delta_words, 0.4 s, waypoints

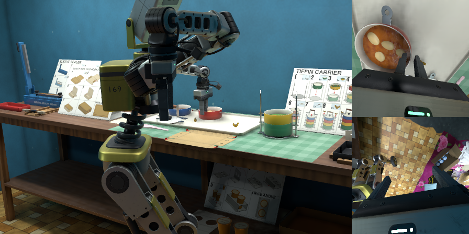R -34 232 1043, 0 100 0, -8 0 -100, 110. L 117 520 2237, 0 100 0, -59 0 -81, 21. Base. Camera 1349, -1 23 97, 100 5 0

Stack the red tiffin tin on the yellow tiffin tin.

R right 0 L right 0 tipaway 0 close 21 B500500501
